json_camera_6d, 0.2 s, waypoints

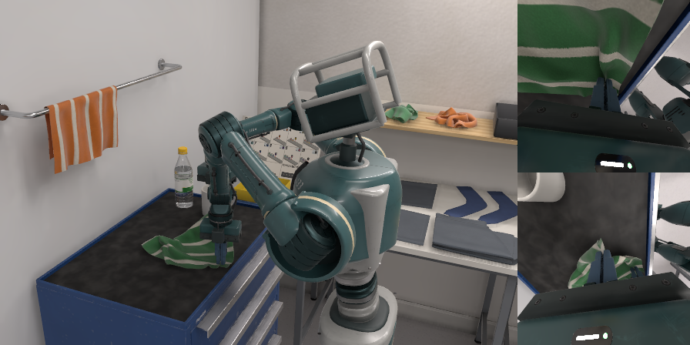R -128 94 1615, -2 93 37, 93 15 -34, 2. L -109 251 1510, -2 93 36, 99 7 -13, 3. Base. Camera 973, 2 -93 -37
{"right": {"position": [-0.128, 0.094, 1.615], "rotation": [0.375, -0.333, 0.865, 0.927, 0.152, -0.343], "gripper": 0.002}, "left": {"position": [-0.109, 0.251, 1.510], "rotation": [0.151, -0.355, 0.922, 0.988, 0.074, -0.133], "gripper": 0.003}, "base": [0.000, 0.000, 0.000]}

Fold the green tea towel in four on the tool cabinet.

{"right": {"position": [-0.128, 0.092, 1.613], "rotation": [0.375, -0.333, 0.865, 0.927, 0.151, -0.343], "gripper": 0.000}, "left": {"position": [-0.111, 0.243, 1.505], "rotation": [0.160, -0.360, 0.919, 0.987, 0.066, -0.145], "gripper": 0.005}, "base": [0.000, 0.000, 0.000]}
